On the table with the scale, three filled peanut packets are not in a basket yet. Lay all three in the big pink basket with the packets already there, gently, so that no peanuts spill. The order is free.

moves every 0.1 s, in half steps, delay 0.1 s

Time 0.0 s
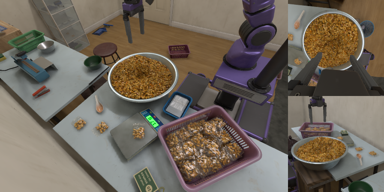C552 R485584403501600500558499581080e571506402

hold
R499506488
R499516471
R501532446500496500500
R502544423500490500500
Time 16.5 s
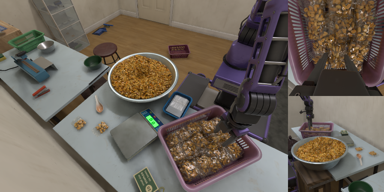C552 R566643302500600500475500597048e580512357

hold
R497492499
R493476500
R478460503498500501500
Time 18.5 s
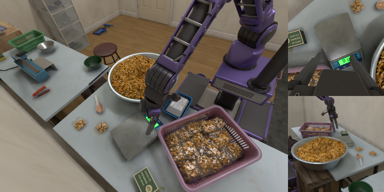C552 R488630316476597497484499599080e559521367

R395514517498504511500
R395518517498504511500
R395522517497504509500
R398526515497504509500
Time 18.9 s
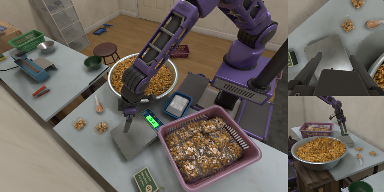C552 R465634321469595497487499599080e549532367

R399532516498504511500
R404540513500504510500
R414552513500502510500
R435558511498502508500
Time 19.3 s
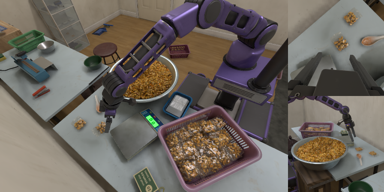C552 R444641324463593497490500600080e539549367

R462552505
R483536500
R494516499
R500504500
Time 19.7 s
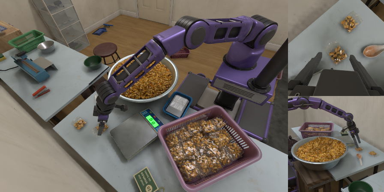C552 R434651326460592496491500600080e534563366

hold
R500500500
R499506503
R501520504
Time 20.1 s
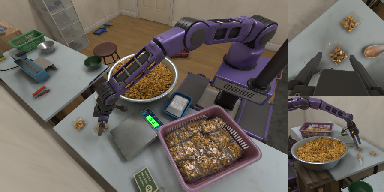C552 R434652326460591496491500600080e534564366

R499530506
R499532503
R499524503
R500512500
